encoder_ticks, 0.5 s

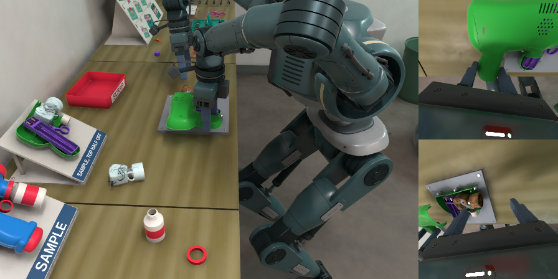R joints 124 63 -115 124 -63 77 -106, 351 -206 89, -7 25 -97, -33 -92 -22, 93. L joints 132 24 -121 119 -59 65 -133, 349 72 84, 0 -1 -100, -51 -86 1, 45. Torso joints 247. Base. Camera 538 789 579, -20 -77 -60, -97 25 0
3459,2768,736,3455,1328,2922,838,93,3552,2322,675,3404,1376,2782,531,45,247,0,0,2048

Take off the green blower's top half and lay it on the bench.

3472,2525,753,3410,1302,2929,992,93,3501,2474,617,3441,1254,2806,462,36,248,0,0,2048
